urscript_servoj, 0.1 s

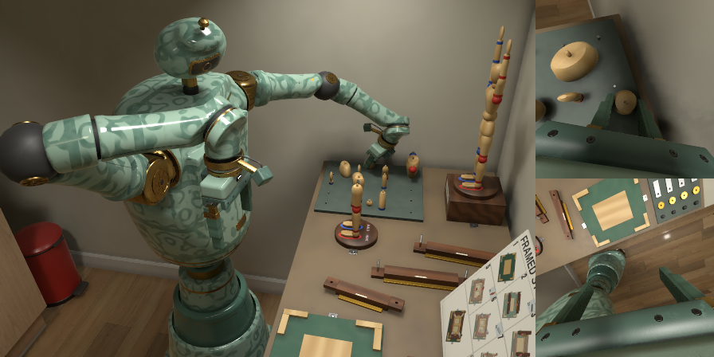R joints 6 127 26 131 164 -99 77, 299 -288 407, 0 0 -100, -1 -100 0, 110. L joints 83 55 -121 48 -110 94 -57, 385 603 33, -45 19 -87, 38 92 1, 36. Torso joints 355. Base. Camera 665 -896 953, -36 76 -54, 92 38 -7
servoj([0.1081, 2.2201, 0.4462, 2.2810, 2.8626, -1.7275, 1.3458]) # right
rq_move(0) # right
servoj([1.4413, 0.9625, -2.1095, 0.8402, -1.9247, 1.6479, -0.9908]) # left
rq_move(172) # left
set_torso([0.355])
set_base([0.000, 0.000, 0.0000])

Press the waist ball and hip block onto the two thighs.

servoj([1.4509, 0.9684, -2.1132, 0.8530, -1.9308, 1.6519, -0.9902]) # left
rq_move(195) # left
set_base([0.000, 0.000, -0.0003])
